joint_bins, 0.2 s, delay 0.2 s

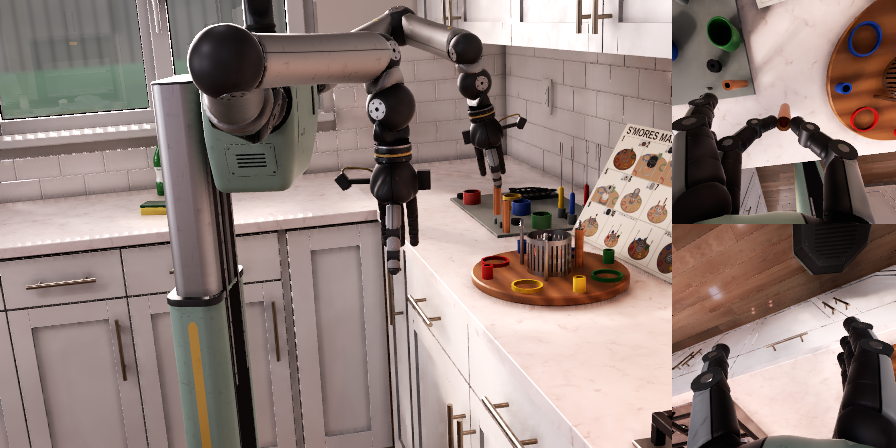R joints 157 74 -146 140 -84 17 59, 338 -358 192, 0 0 -100, 0 100 0, 126, tips 0 -75 145, 23 74 147, 0 74 147, -23 74 147. L joints 118 50 -118 116 -75 2 -113, 524 277 168, 20 6 -98, 7 -100 -4, 12, tips 0 16 144, 23 -80 144, 0 -14 146, -23 -89 140. Torso joints 824. Base. Camera 448 -1605 573, -16 95 -26, 99 15 -7

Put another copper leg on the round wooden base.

128 128 128 128 128 128 128 255 128 128 128 128 128 128 128 128 128 128 128 128 128 104 135 117 133 138 118 0 128 128 128 128 128 128 128 128 128 128 128 128 128 128 128 128
